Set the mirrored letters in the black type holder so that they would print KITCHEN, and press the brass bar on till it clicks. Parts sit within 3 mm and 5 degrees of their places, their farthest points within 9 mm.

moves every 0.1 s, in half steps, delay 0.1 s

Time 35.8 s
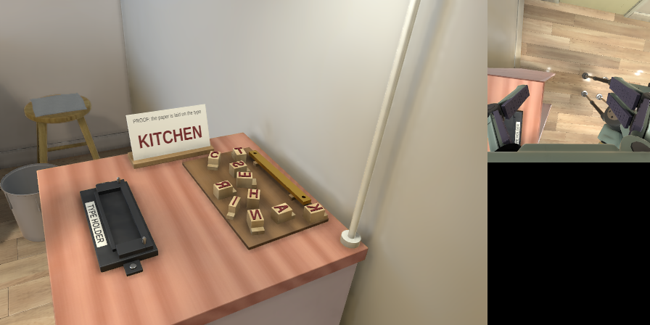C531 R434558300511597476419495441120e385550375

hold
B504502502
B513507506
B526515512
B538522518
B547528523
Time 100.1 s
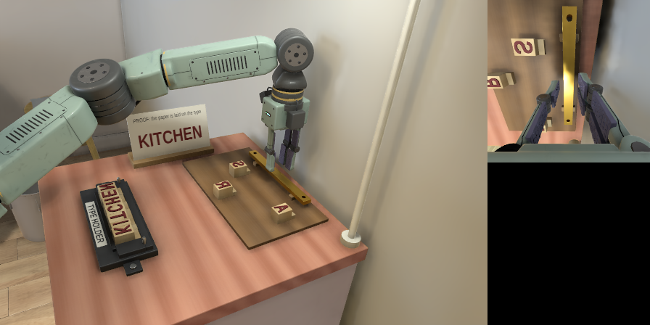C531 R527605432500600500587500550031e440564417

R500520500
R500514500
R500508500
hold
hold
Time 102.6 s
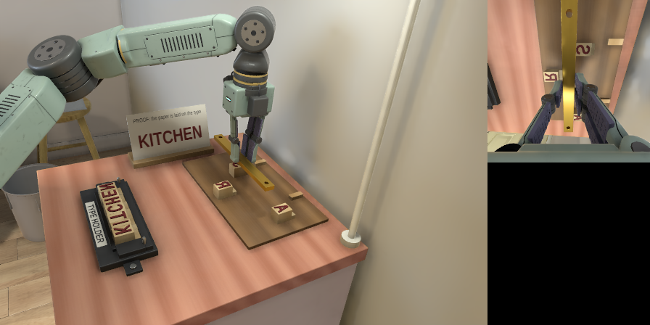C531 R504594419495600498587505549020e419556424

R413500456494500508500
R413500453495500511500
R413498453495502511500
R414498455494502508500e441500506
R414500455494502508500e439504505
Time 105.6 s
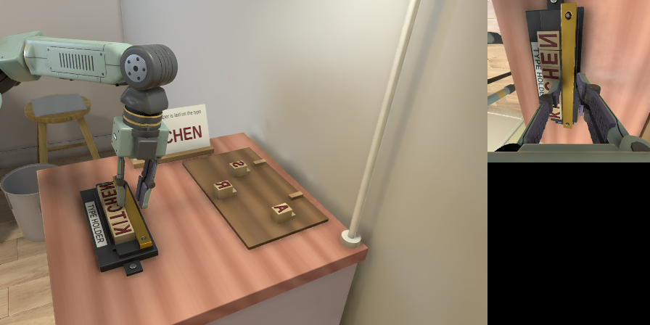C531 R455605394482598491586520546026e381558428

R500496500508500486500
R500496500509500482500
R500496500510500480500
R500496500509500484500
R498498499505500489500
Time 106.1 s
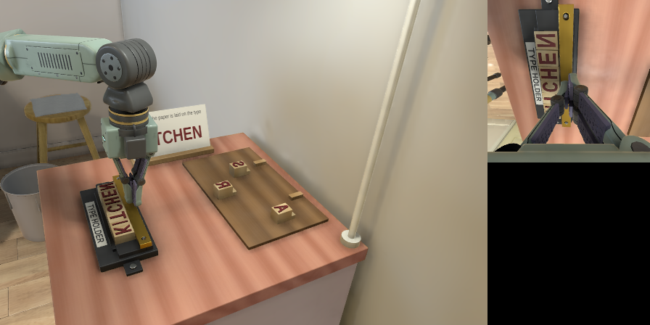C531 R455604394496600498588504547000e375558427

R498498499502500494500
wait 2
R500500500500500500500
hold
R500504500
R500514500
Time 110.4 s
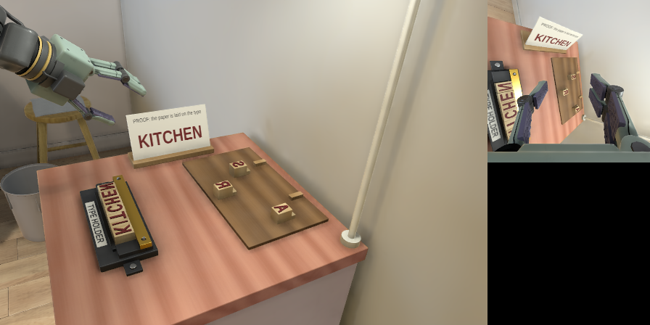C531 R450565409553562558564426520070e347563418

done
